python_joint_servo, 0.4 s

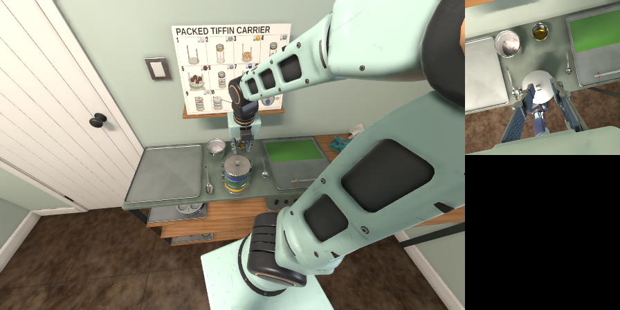R joints -56 -13 -59 131 -24 44 24, 392 -76 245, 23 -10 -97, -22 -97 5, 41. Torso joints 354. Base. Head -20 48. Camera -6 108 688, 63 -23 -74, -34 -94 0
arm.servo_j([-0.981, -0.230, -1.029, 2.294, -0.416, 0.766, 0.425])
arm.gripper.move(0.041)
torso.move(0.354)
base.move(0.000, 0.000, 0.000)
head.move(-0.349, 0.839)

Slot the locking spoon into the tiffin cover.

arm.servo_j([-0.822, -0.144, -0.963, 2.216, -0.358, 0.805, 0.188])
